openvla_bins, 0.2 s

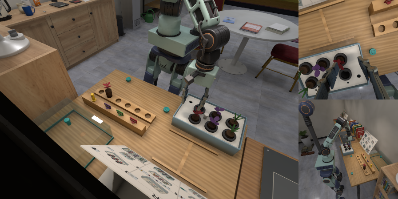R 186 12 645, -3 70 72, -84 -40 36, 60. Camera 644, 3 -69 -73

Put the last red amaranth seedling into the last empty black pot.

93 116 135 128 128 128 110
